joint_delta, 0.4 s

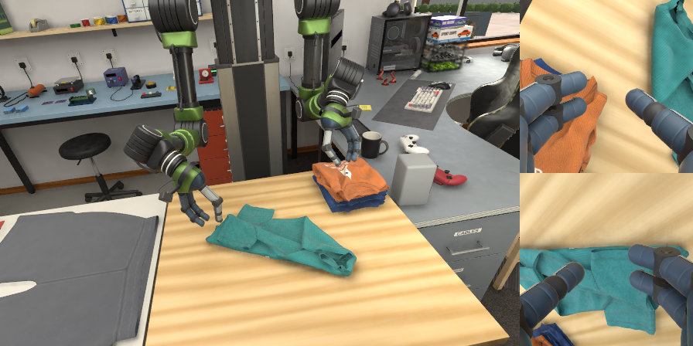R joints 14 6 112 56 -87 124, 552 -191 140, 22 31 -93, -52 -77 -38, 35, tips 0 -26 145, 12 25 146, -12 26 147. L joints 3 -11 142 34 -91 111, 455 191 194, 45 10 -88, 35 -93 7, 30, tips 0 24 146, 12 -23 146, -12 -23 147. Torso joints 621. Base. Camera 1134 -121 632, -83 9 -55, 15 99 -7

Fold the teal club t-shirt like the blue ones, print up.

R538461490581492422501t500500500i500500500m500500500 L322529468400496689499t500500500i500501500m500500499 B500500500
